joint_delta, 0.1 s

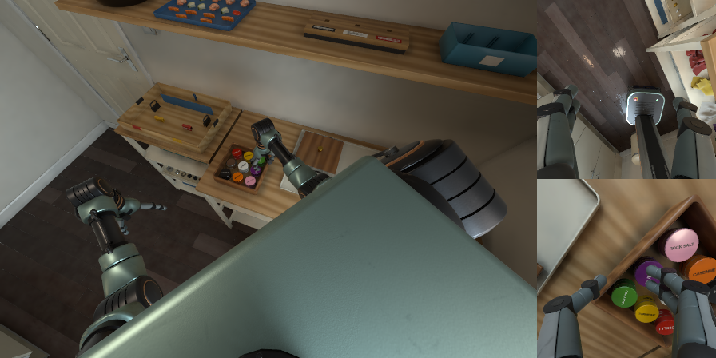R joints 18 8 75 9 -93 -82, 515 -298 948, 0 1 -100, 18 98 1, 54, tips 0 -36 145, 12 35 146, -12 35 146. L joints 24 0 78 0 -101 90, 544 238 1006, 0 0 -100, 0 -100 0, 126, tips 0 75 145, 12 -74 147, -12 -74 147. Torso joints 941. Base. Camera 108 -37 1684, 39 -28 -88, -58 -82 0

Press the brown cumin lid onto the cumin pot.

R456576540576501472500t500500500i500500500m500500500 B500500500
